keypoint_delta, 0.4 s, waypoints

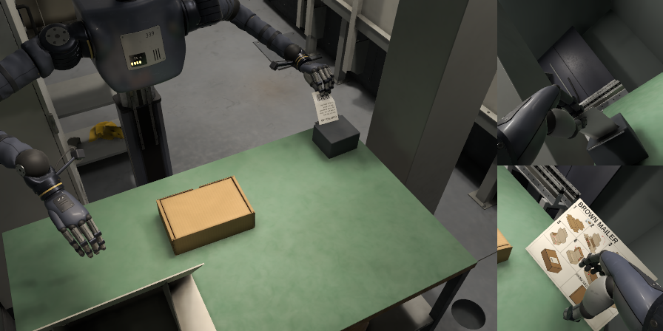R -395 958 691, 15 98 -15, 70 -21 -68, 83, tips 15 -2 124, 21 96 125, 4 96 125, -13 97 122, -28 96 107. L 249 998 1327, 37 59 -72, -27 81 52, 0, tips 15 -43 123, 20 -54 125, 4 -55 125, -12 -51 121, -28 -53 109. Base. Camera 1150, 0 71 70, 100 0 0

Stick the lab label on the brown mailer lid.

R500500500504499497498501503t500500500i500500500m500499500r500499500l500500500 L501499500500500500500500500t502489496i500508497m500504499r501501499l500500500 B500500500
